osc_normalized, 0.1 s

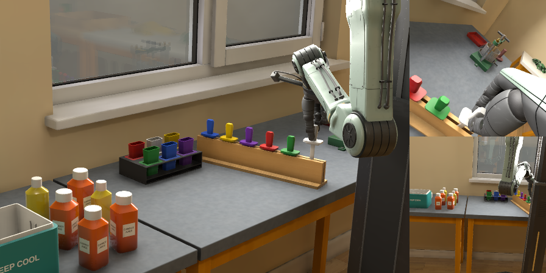R -85 -314 154, -1 0 -100, -90 -44 1, 0, tips 19 42 148, 22 68 150, 8 52 86, -13 48 77. Base. Camera 1183 1103 702, -51 -81 -29, -85 53 3

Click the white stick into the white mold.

[0.128, -0.020, 0.047, 0.006, -0.010, 0.092, 1.00, 0.000, 0.000, 0.000, 0.000, -0.008, -0.001, 0.000, -0.003, -0.011, 0.000, 0.000, 0.000, 0.000, 0.000, 0.000]
